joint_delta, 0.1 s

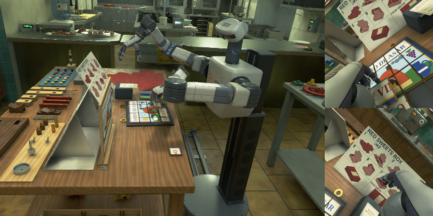R joints 97 62 -58 104 -102 98 -142, 535 -324 278, 0 0 -100, 100 0 0, 96, tips 15 -12 123, 21 106 124, 4 106 125, -13 107 122, -28 104 102. L joints 94 -2 -93 115 53 -100 109, 403 -129 65, 9 -1 -100, -99 10 -9, 33, tips 15 -13 125, 15 -77 125, 7 -45 63, -11 -42 56, -22 -42 51. Torso joints 602. Base. Camera 718 1161 667, -24 -87 -43, -97 23 6

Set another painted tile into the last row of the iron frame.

R501500501500500500500500 L487405497449496469534485t501486498i502513498m500501501r500500500l501501501 B500500500
